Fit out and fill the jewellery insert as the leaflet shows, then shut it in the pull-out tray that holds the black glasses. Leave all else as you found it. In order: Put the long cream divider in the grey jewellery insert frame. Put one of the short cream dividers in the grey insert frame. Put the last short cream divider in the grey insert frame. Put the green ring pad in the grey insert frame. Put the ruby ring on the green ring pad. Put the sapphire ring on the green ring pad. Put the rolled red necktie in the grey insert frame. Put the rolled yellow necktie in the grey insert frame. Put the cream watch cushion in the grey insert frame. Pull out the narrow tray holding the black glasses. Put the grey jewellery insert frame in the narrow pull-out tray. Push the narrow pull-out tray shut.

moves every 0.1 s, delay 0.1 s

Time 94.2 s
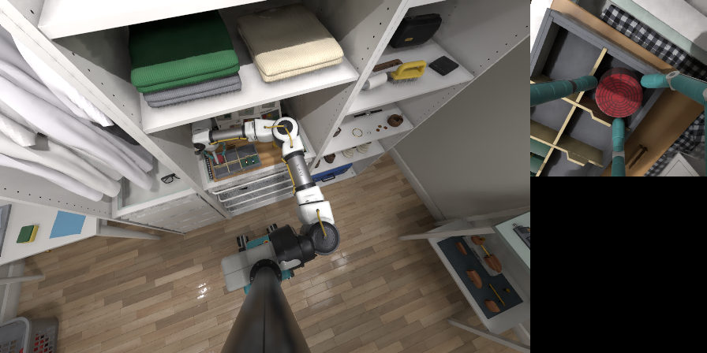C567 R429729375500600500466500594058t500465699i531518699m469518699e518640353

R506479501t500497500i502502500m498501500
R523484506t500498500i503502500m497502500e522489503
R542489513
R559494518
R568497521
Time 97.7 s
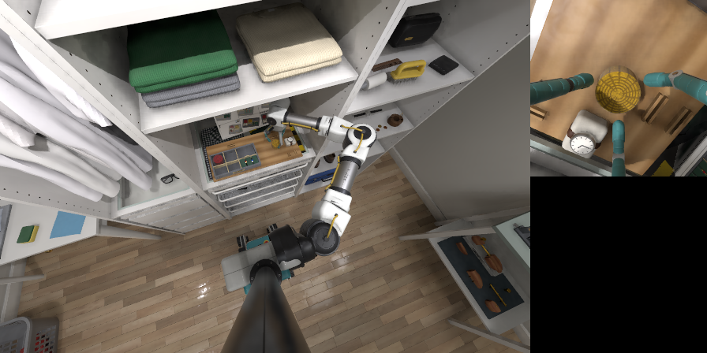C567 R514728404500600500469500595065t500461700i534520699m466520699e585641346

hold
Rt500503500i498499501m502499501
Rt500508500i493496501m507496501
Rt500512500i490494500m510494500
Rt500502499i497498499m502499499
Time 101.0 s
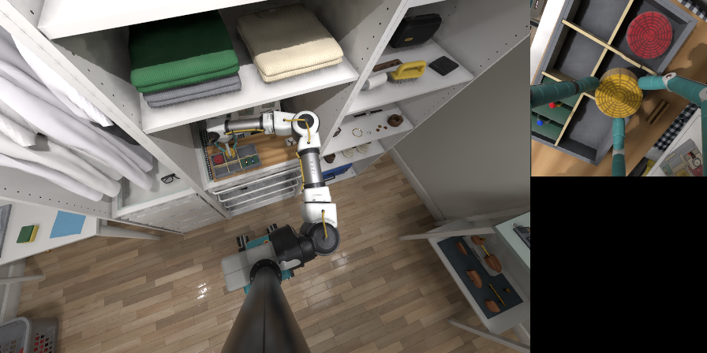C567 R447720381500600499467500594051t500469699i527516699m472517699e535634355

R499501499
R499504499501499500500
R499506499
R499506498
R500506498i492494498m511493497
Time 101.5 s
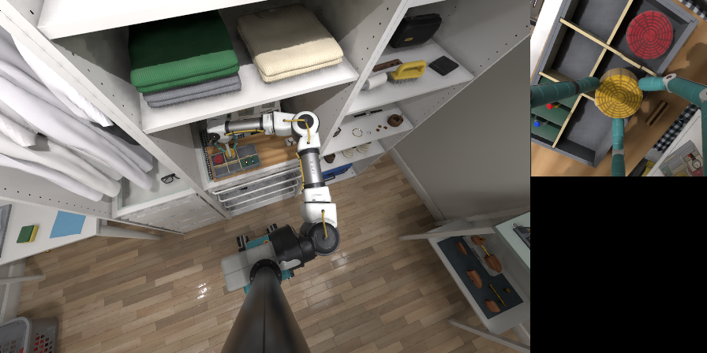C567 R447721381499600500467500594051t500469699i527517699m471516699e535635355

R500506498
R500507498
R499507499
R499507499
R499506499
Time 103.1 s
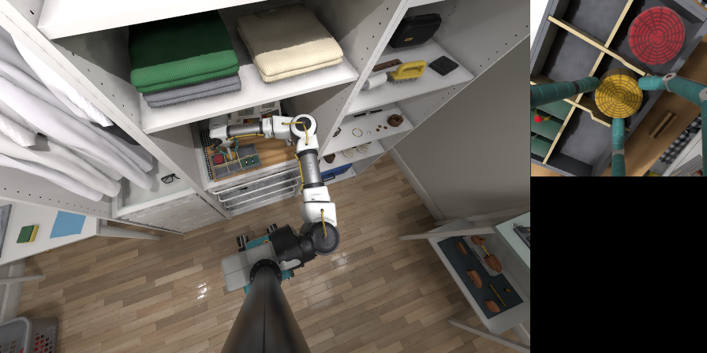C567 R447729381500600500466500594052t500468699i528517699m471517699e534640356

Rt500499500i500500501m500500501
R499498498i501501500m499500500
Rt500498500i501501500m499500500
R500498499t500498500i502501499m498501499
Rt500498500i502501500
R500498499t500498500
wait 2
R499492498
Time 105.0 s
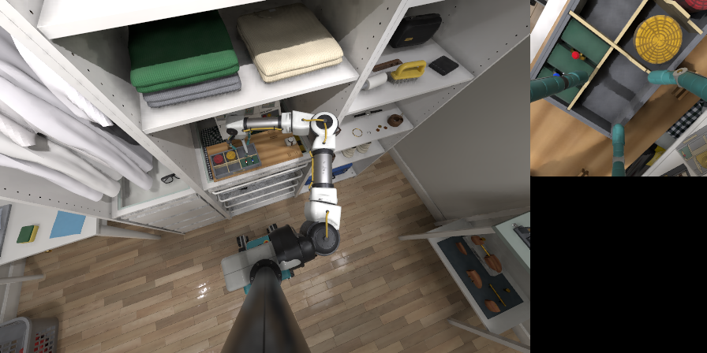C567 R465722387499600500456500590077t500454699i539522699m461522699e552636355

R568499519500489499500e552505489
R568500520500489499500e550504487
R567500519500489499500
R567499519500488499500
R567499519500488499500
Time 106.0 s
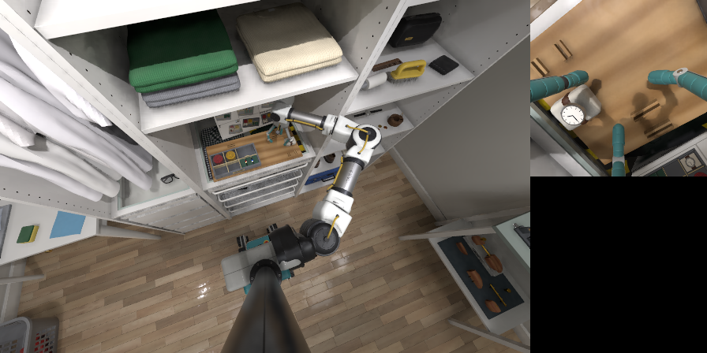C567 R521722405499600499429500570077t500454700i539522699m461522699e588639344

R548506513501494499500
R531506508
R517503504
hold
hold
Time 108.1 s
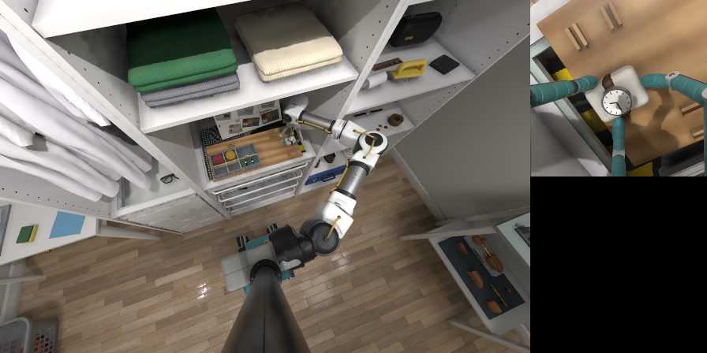C567 R536731409500600500424500565057t500466700i531518700m470517700e595643340

Rt500509497i484490496m513491496
hold
Ri487493497
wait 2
R499485498
R497472498
R489460494
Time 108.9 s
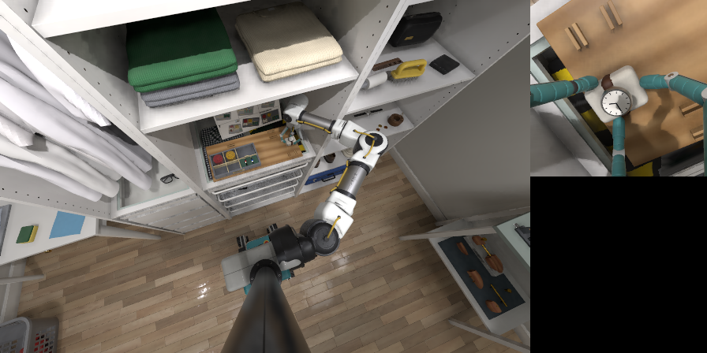C567 R536731409500600500424500565054t500467699i529517699m471517699e595643340

R479457489
R463467481
R449480474
R439492469e478493513
R435497467e473491515
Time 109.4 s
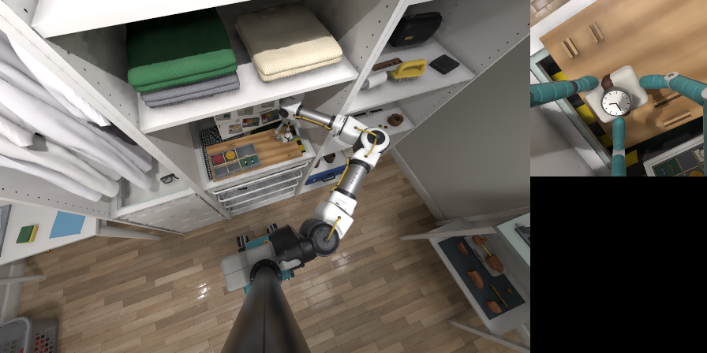C567 R526718405500600500424500565054t500467699i529517699m471517699e592639341

R434498466
R433499465
R433499465
R433500465e461495516
R434499465e459494515
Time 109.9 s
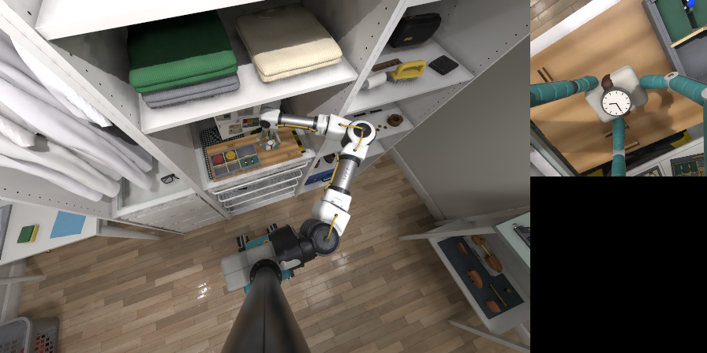C567 R501718392501600500424500565054t500467699i529517699m471517699e580637347

R434499465e456493514
R433499465
R433500465
R433500466m512491496
R434499466e446497508
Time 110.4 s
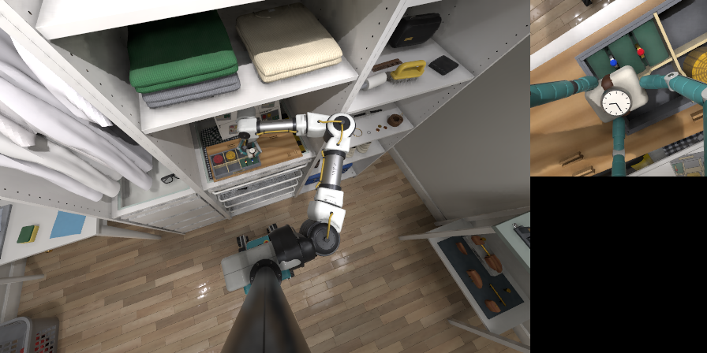C567 R476719379501600500424501565054t500467699i529517699m471517699e562634353

R434499465e444498506
R434499465e444498503
R433499465e442498500
R435500466
R443503470
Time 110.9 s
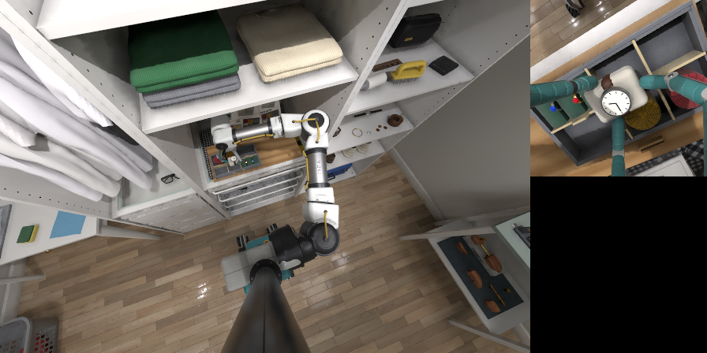C567 R451719366501600500424501565054t500467699i529517699m471517699e540633355

R454507476
R471507484
hold
hold
hold
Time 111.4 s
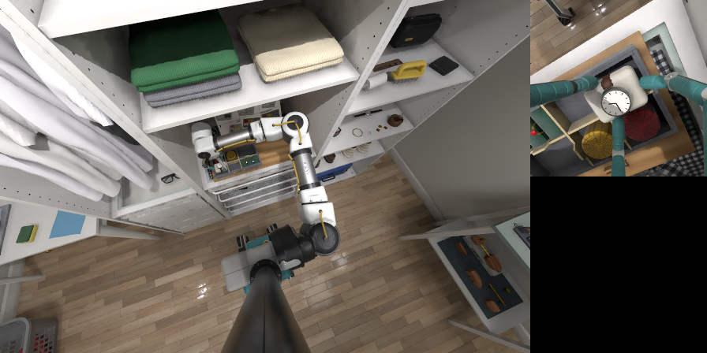C567 R435721358501600500424501565054t500467699i529517699m471517699e525634354

hold
hold
hold
R499501499
R499503499500499500500
R499505499
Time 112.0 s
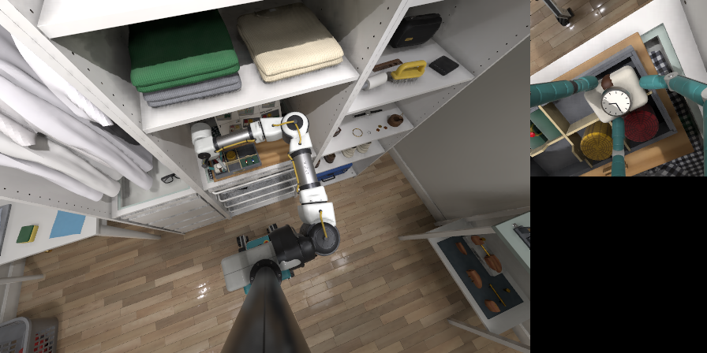C567 R434721358500600500424500565054t500467699i529517699m471517699e525634354

R499506498
R499506498
R499506498
R499506499
R499506499i489492497m513492497
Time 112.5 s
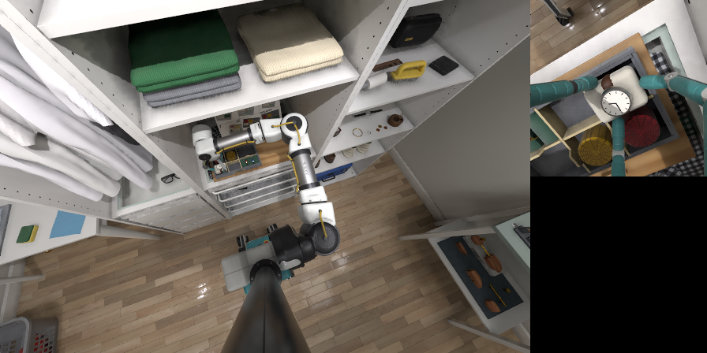C567 R434724358500600500423500564054t500467699i529517699m471517699e525636354

R499505499
R499505498
R499505498
R500506498
R500506499
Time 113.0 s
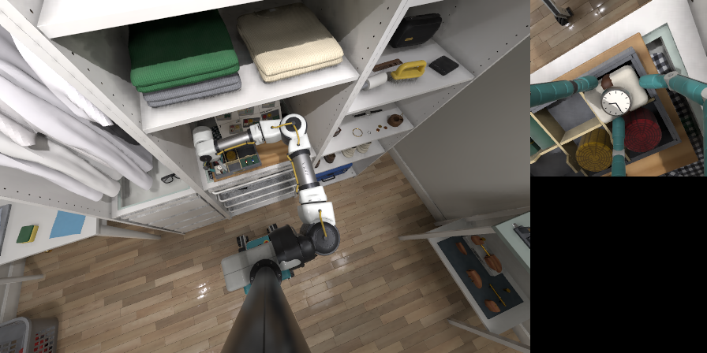C567 R434727358500600500423500564054t500467699i530516699m471517699e524637355

R500506499
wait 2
R499499498
hold
Ri488494497m512491497
hold
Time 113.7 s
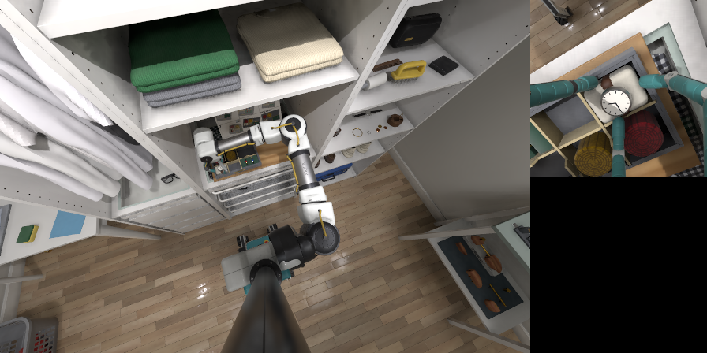C567 R434728358500600500423500564054t500466699i529516699m471517699e524639355

R500499499
hold
R500499499t500508499i491494498m510493498
Rt500503499i497498499m504497499
Rt500499500i501500500m499500500
Rt500499500i501501500m499501500
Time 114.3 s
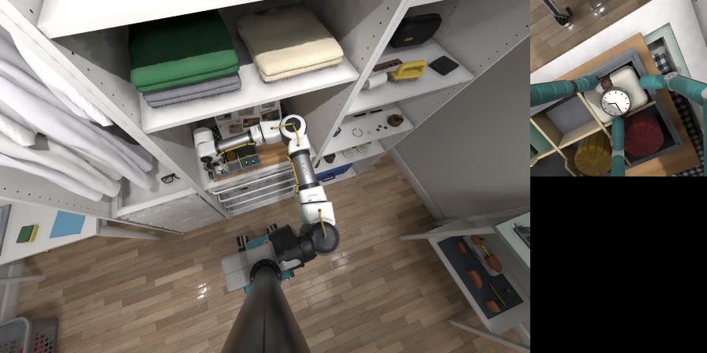C567 R434728358500600500423500564054t500466699i529517699m470516699e524639355

Rt500499500i501501500m498501500
Rt500498500i502501500m498501500
Rt500498500i502501500m498501500
Rm498501500
hold
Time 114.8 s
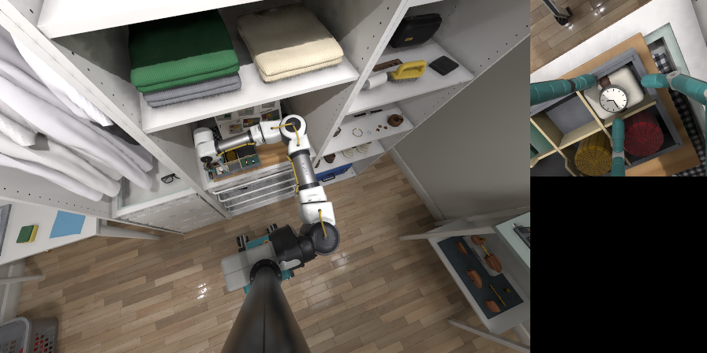C567 R434728358500600500423500564061t500463699i532518699m468518699e524639355

R499498499
hold
hold
Rt500499500
R499495498i501501501m500500501
R500488498m500501501
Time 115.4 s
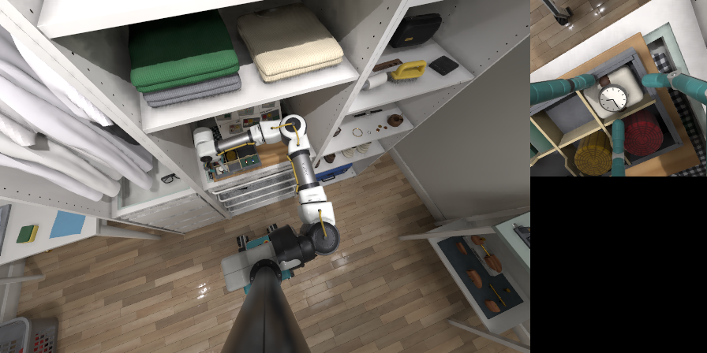C567 R434728358500600500423500564062t500462699i532518699m467519699e524639355

R500480498
R500475498
R503475494502502502500
R510478486504505505500
R519481475507510510500
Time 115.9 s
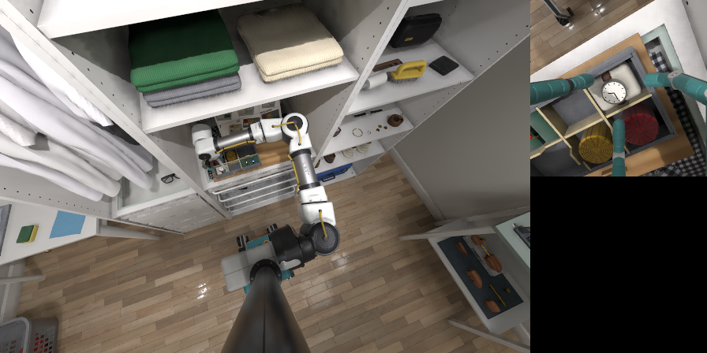C567 R434722358500600500423500564064t500462699i534519700m467520700e525635354

R528485463510514514500e553485501
R533487455512517518500e559486499
R536490450513519519500
R531492454511517517500
R520495468507511512500
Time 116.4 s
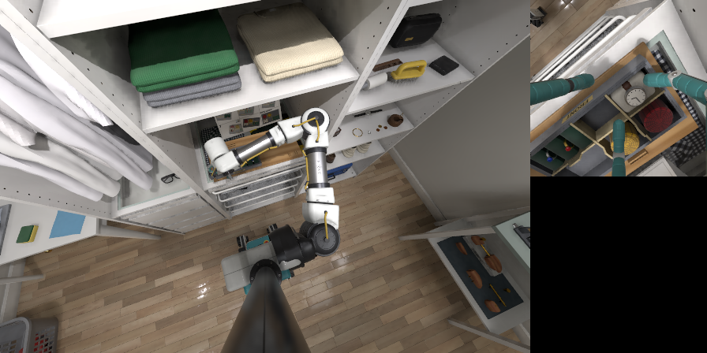C567 R442716348485598513436480574064t500462699i533519700m467520700e544629355

R509497482
hold
hold
hold
hold
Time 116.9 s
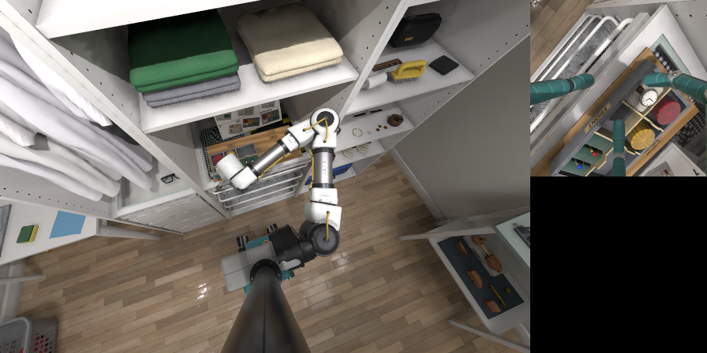C567 R448714339475594523449466579064t500462699i533519700m467520700e550630354

B499501501
B495504503
B488510506
R498498497500500500500 B480516510
B474522514
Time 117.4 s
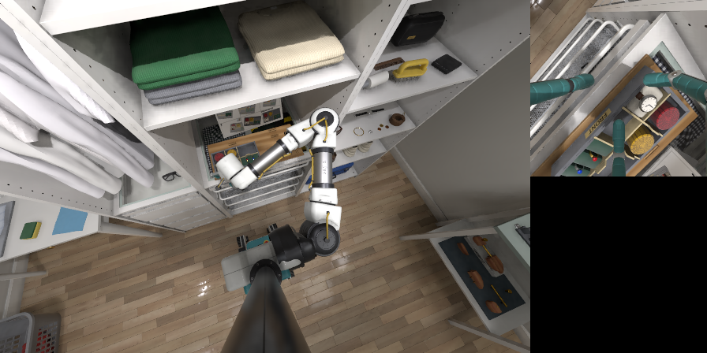C567 R446714338474594523449467579064t500462699i533519700m467520700e548630354

B468526517
B462530519
B456534522
B452537525
B449540527
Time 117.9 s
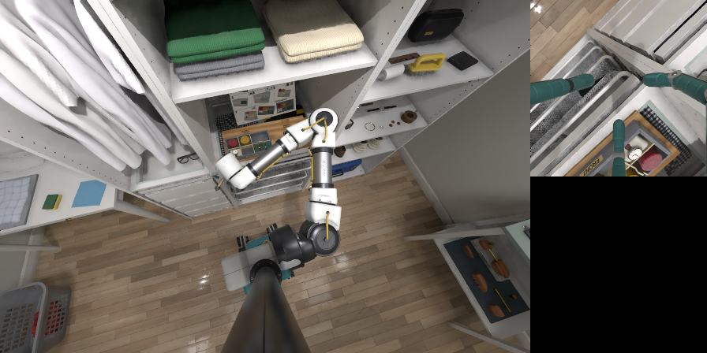C567 R446714338474594523449467579064t500462699i533519700m467520700e549629356

B446542528
B444544528
B443544529
B443544529
B444543529
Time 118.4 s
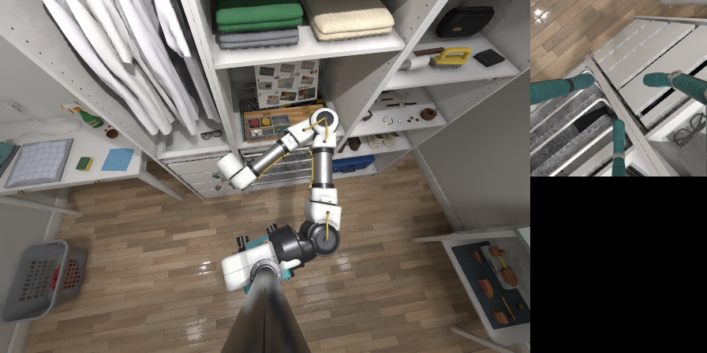C567 R447714339475594523449467579064t500462699i533519700m467520700e552630358

B446542528
B449540526
B453537524
B457534522
B462530520
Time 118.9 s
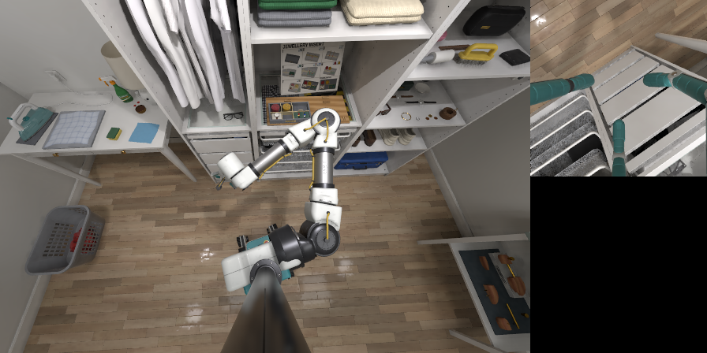C567 R448714340475594523449467579064t500462699i533519700m467520700e553630358

B468526517
B474521514
B480516510
B488510506
B495504503
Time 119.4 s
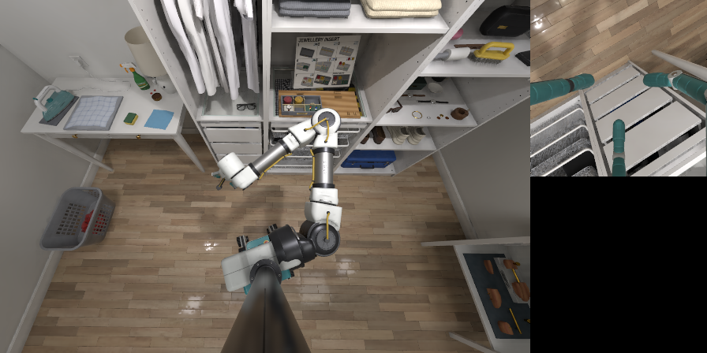C567 R449714340475594523449467579064t500462699i533519700m467520700e552630355

hold
hold
hold
hold
hold
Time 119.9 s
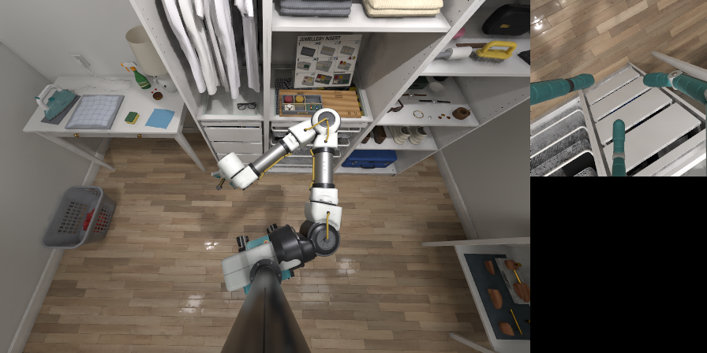C567 R448714340474594523449467579064t500462699i533519700m467520700e551630354

hold
hold
hold
hold
R503508518507503502500
R507516537514507504500
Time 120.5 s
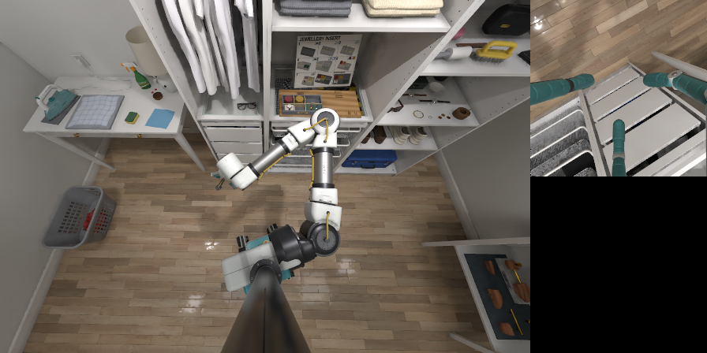C567 R448714339474594523449467579064t500462699i533519700m467520700e550630354

R511524552520509505500
R512527558523511506500
R512528560524511506500e512535505
R512528561525511507500e508536503
R511529561525511507500
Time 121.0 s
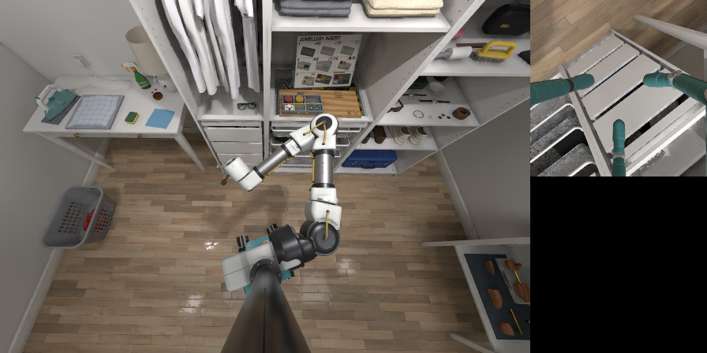C567 R451722360473584547461446574064t500462699i533519700m467520700e554639356

R511529561525511507500
R511529562525511506500e500540502
R511529562525510506500e500550499
R511529562525510506500e501555497
R510530562525510507500e502562494
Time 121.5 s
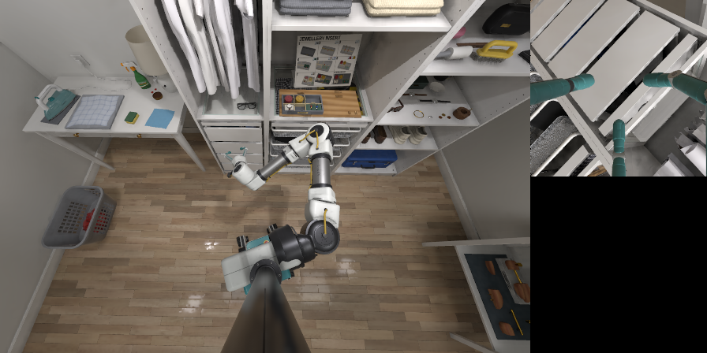C567 R456732386476562575477422558064t500462699i533519700m467520700e554654357

R511531562525510507500e498563491
R510530563525510506500e491557490
R511530563524511506500e483549490
R510529563524510506500e479549488
R508527561521509506500e478548486
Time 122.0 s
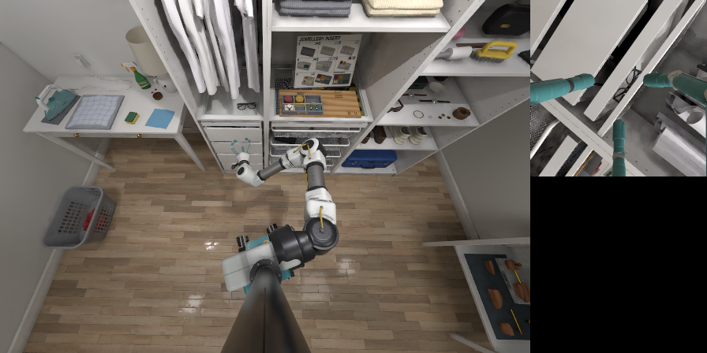C567 R459741410483536592489407535064t500462699i533519700m467520700e551677354

R507524559518507505500e477542486
R506519555513505503500e477530489
R504515551508503502500e476520493
R502512548e479512495
R502510543502501501500e481508496
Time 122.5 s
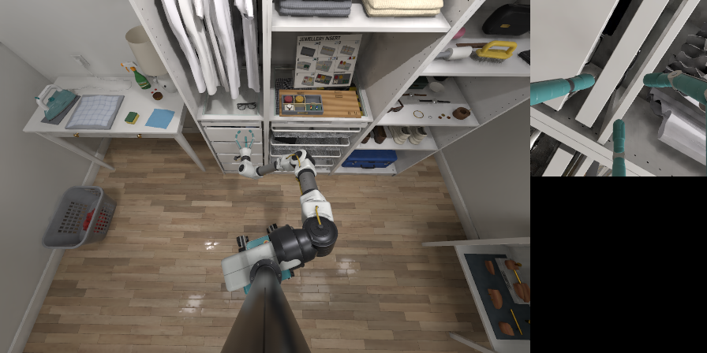C567 R463750437492510599498401510064t500462699i533519700m467520700e542692349

R501505531e487505497
hold
R500499506
hold
hold
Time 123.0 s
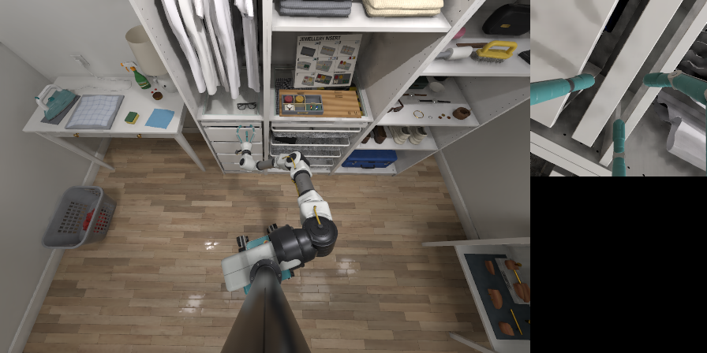C567 R464753448493508599499400508064t500462699i533519700m467520700e537694348

hold
R500498508
R499497516
R499497522e494508495
R499498522499499500500e494509496
R500499519
